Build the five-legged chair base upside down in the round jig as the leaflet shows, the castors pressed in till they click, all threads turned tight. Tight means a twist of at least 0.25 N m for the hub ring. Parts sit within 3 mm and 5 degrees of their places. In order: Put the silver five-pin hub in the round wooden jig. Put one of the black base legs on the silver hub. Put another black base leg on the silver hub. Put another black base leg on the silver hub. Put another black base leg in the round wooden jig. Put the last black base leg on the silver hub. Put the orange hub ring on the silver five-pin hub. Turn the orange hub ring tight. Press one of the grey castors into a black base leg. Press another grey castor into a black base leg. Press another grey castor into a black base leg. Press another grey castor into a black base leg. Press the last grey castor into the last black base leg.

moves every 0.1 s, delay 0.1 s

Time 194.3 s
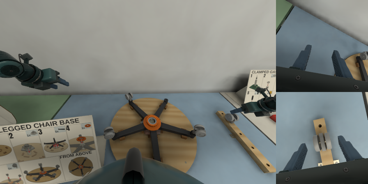C539 R654618341500591540600499503072e634544250 L400572348498579561596485523049e367539249

R500501500500501500491
R499510501499501501500
R497520503499500502500
R498524503
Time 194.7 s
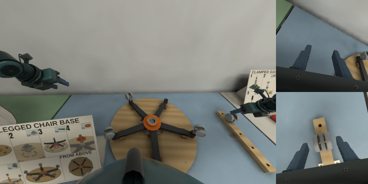C539 R654622342498592540600501503063e633545253 L400572348498579561596485523049e367540249

R499523501
R500523500
R500522500
R501520500
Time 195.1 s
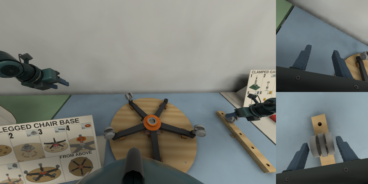C539 R653632342498592540600501503063e632548256 L400572348498579561596485523049e367539249

R500516500
R500509500
hold
hold
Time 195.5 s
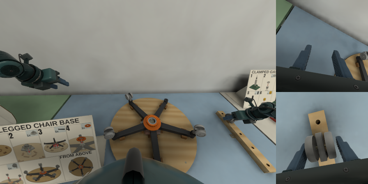C539 R653637342498592540600501503063e632550258 L400572348498579561596485523049e367539249

R500500500500500500460
R500500500500500500460
R500500500500500500460
R500500500500500500460
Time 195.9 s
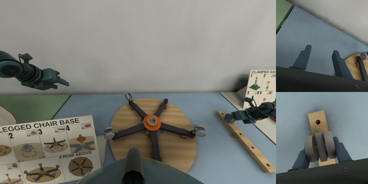C539 R653637342498592540600501503047e632550258 L400572348498579561596485523049e367539249

R500500500500500500490
R500500500500500500490
R500500500500500500490
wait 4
R500484500
R497469501500501500500
R482466508500503500500
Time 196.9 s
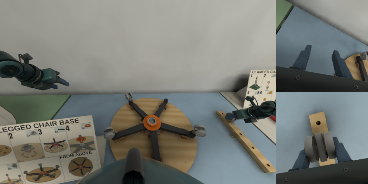C539 R653630342498592540600501502047e633547255 L400572348498579561596485523049e367539248

R467474516500506500500
R459485520500508500500
R455493522500508501500
R454496523501509500500
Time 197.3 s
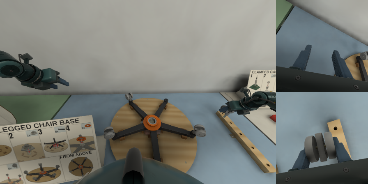C539 R637623350503592540600501492047e632546257 L400572348498579561596485523049e367539249

R454496523501509500500
R453496523501509500500e491499527
R453496523500509500500
R454496522500509500500
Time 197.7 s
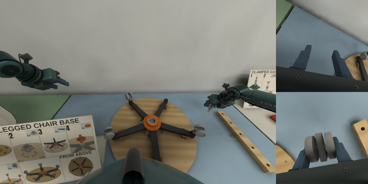C539 R616621360509591540598500479047e628546269 L400572348498579561596485523049e367539249

R454496521500509500500
R455496522501509500500
R454496523501509500500
R454497522500509500500
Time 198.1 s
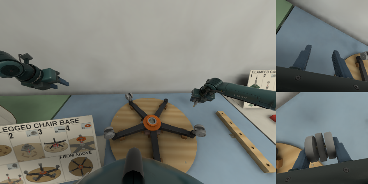C539 R596620369514591539594500465047e620548283 L400572348498579561596485523049e367539249

R454496522500509500500e471500534
R454496521501509500500e468499533
R454496521501508500500
R454496522501508500500
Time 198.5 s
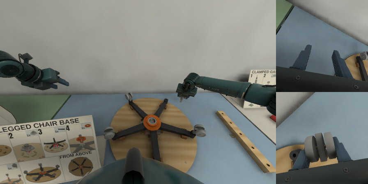C539 R576618378519591537588500453047e605549298 L400572348498579561596485523049e367539249

R457497521500508499500
R463501517500507499500
R474507512501505500500
R487509506
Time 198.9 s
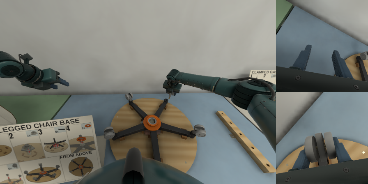C539 R560619386524591535583500444047e590551307 L400572348498579561596485523049e367540248

R496508502
R500504500500500500500
hold
hold
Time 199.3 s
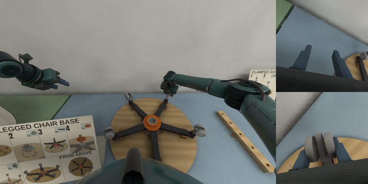C539 R559622386524591535583500444047e588552308 L400572348498579561596485523049e367540249

hold
R500501500
R500503501
R499505501499500499500
R498505501
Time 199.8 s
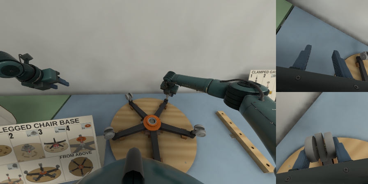C539 R559623386524591534583499444047e587553308 L400572348498579561596485523049e367540249

R498505501
R500505501
R501506500
R500505500
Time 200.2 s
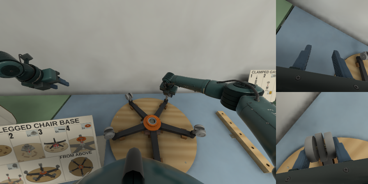C539 R559625387525591534583499444047e586554308 L400572348498579561596485523049e367540249

R500505500
R500505500
R500505500
R500506500
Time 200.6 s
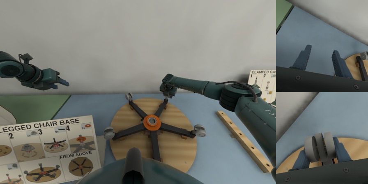C539 R559628387524591534583499444047e585555308 L400572348498579561596485523049e367540249

R500506500
R500505500
R500505500
R500505500
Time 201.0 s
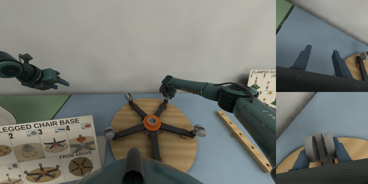C539 R559630387524591534583499444047e584557308 L400572348498579561596485523049e367540249

R500507499
R500510499
R500512499
R500515499
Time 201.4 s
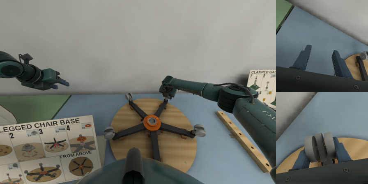C539 R559630388524591535583500444047e584557309 L400572348498579561596485523049e367540249

R500517499
R500501501
hold
R500501500
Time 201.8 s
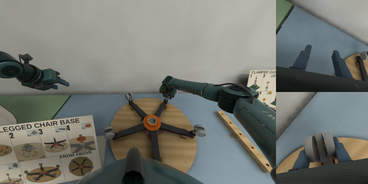C539 R558630387524591535583500444047e585557308 L400572348498579561596485523049e367540248

hold
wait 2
R500499499499501499500
R500498499
hold
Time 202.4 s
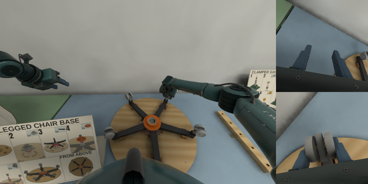C539 R558630387524591535583500444047e585557308 L400572348498579561596485523049e367540248

hold
R500498499499501499515
hold
hold
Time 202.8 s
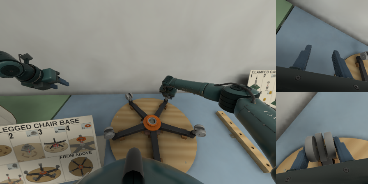C539 R559629387524591535582500443061e585556308 L400572348498579561596485523049e367540249

hold
hold
hold
R500484500
R500468500
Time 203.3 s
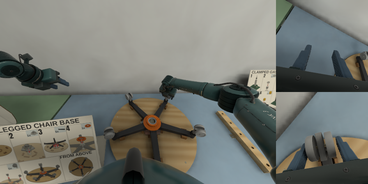C539 R559630387525591534582499443062e584556308 L400572348498579561596485523049e367540249

R501456497
R501453491
R503454482
R505460472
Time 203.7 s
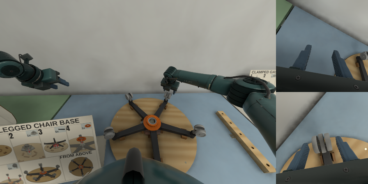C539 R559612385525591535582499443062e590548307 L400572348498579561596485523049e367540249

R507469462
R508479455
R509488451
R509494450e530495475
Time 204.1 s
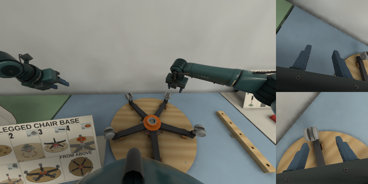C539 R562597367525590535582499443062e607541297 L400572348498579561596485523049e367540249

R509497449e527495474 Le500498499
R509498449e525498474
R509499452e523499474
R507498458
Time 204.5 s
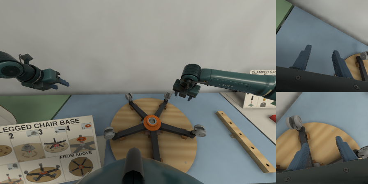C539 R566595345525590535582499443062e618540286 L400572348498579561596485523049e367539248

R505499468
R504500479
R502501490
R500501497499500500500
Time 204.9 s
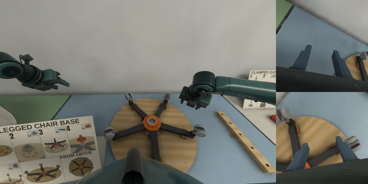C539 R569595334525590535582499443062e622540280 L400572348498579561596485523049e367539248

hold
R500500500
hold
hold
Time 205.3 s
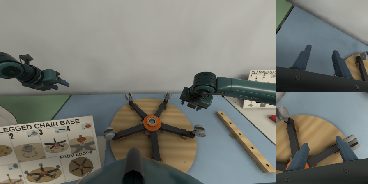C539 R569595333525590534582499443062e622540280 L400572348498579561596485523049e367539248

hold
hold
hold
hold
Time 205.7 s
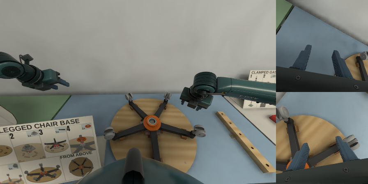C539 R569595333525591534582499443062e622540280 L400572348498579561596485523049e367539248

hold
